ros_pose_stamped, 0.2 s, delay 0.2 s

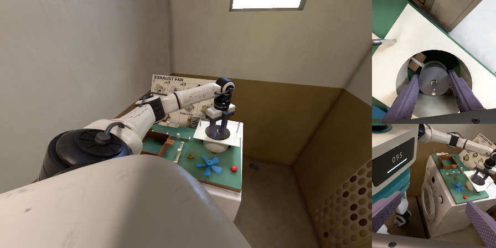R 335 -118 442, -26 77 -58, 92 38 8, 128. L 496 493 68, 0 0 -100, 100 5 0, 56. Base. Head 63 36. Camera 110 78 536, 37 72 -58, 89 -46 0
right_pose: {position: {x: 0.3348, y: -0.1182, z: 0.4419}, orientation: {x: -0.481, y: -0.749, z: -0.285, w: 0.357}}
right_gripper: {position: 0.1280}
left_pose: {position: {x: 0.4957, y: 0.4926, z: 0.0678}, orientation: {x: 0.688, y: 0.726, z: 0.001, w: 0.001}}
left_gripper: {position: 0.0564}
base: {forward: 0.0000, left: 0.0000, turn_left: 0.000}
head: {pan: 1.095, tilt: 0.624}

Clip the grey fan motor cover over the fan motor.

right_pose: {position: {x: 0.3346, y: -0.1185, z: 0.4420}, orientation: {x: -0.481, y: -0.749, z: -0.285, w: 0.357}}
left_pose: {position: {x: 0.4958, y: 0.4928, z: 0.0679}, orientation: {x: 0.688, y: 0.726, z: 0.000, w: 0.001}}
left_gripper: {position: 0.0734}
base: {forward: -0.0002, left: 0.0000, turn_left: 0.001}
